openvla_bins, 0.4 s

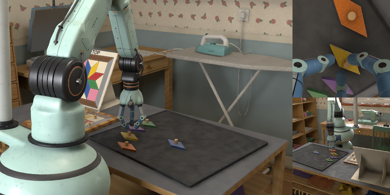R -57 108 1537, 0 95 31, -87 -15 47, 25, tips 0 -20 146, 18 10 146, -18 10 146. Base. Camera 1413, -2 -95 -30

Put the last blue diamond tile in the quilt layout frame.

212 142 99 129 143 133 45 128 128 128 128 128 128 128 128 128 128 128 128
